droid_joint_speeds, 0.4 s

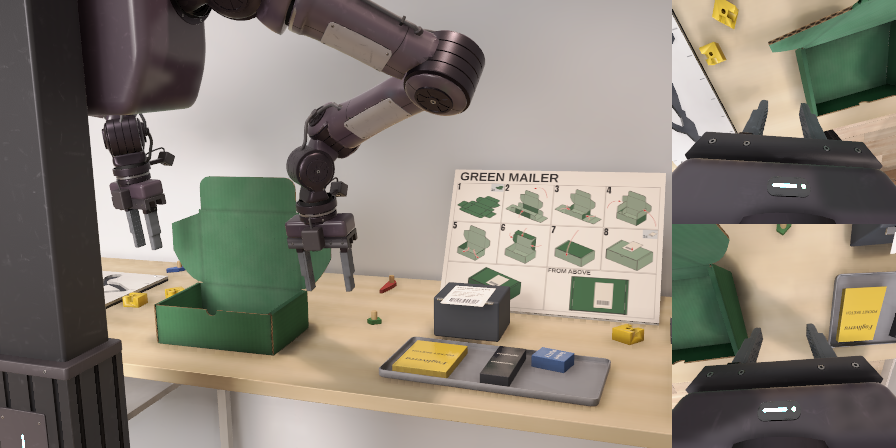R joints 34 58 -73 116 -65 -47 133, 332 -225 124, 15 -7 -99, -1 -100 7, 63. L joints 46 53 -75 118 -73 -35 124, 353 162 173, 11 -8 -99, -35 -94 3, 45. Torso joints 899. Base. Camera -894 -745 492, 91 37 -19, 37 -93 -3

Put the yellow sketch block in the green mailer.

[-0.25, 0.78, -0.14, 0.03, 1.12, 0.29, -1.11, 0.04, 0.16, 0.41, 0.22, -0.05, 0.12, 0.91, -1.51, 0.59, 0.000, 0.000, 0.000, 0.000]
